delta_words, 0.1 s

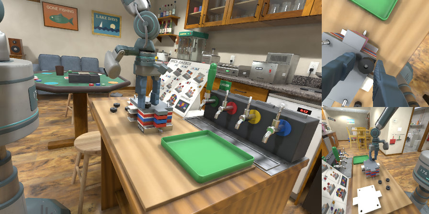R -46 177 565, 1 100 0, -75 1 -66, 41. Camera 295, 3 30 95, 99 -10 0

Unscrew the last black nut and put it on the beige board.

R left 4 away 9 cw 30
